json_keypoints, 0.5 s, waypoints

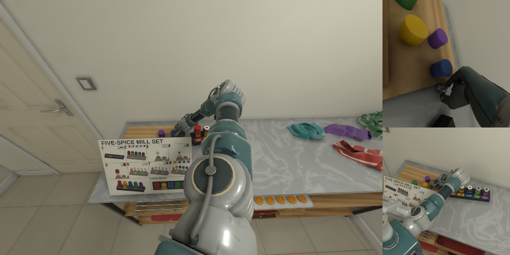R 355 -654 18, -16 -28 -95, 91 -41 -4, 2, tips 15 34 123, 16 58 124, 6 44 71, -10 40 64, -21 39 58. Base. Head -70 45. Camera 80 -84 709, 24 -66 -71, -94 -34 0
{"arm": {"points": [374.2, -620.1, 131.3, 344.7, -649.1, 18.2, 364.4, -657.9, 17.3], "thumb": [15.2, 34.1, 123.5], "index": [16.0, 57.6, 124.4], "middle": [6.3, 43.7, 71.3], "ring": [-9.7, 40.4, 63.6], "little": [-21.1, 39.1, 57.6]}, "base": [0.0, 0.0, 0.000], "head": [-1.222, 0.780]}

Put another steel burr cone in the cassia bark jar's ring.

{"arm": {"points": [374.1, -620.1, 136.8, 345.3, -649.5, 23.6, 363.5, -657.6, 22.8], "thumb": [15.2, 37.2, 122.4], "index": [16.0, 54.6, 123.4], "middle": [6.3, 43.9, 65.6], "ring": [-9.6, 41.4, 58.9], "little": [-20.6, 39.9, 52.9]}, "base": [0.1, 0.1, 0.000], "head": [-1.221, 0.780]}
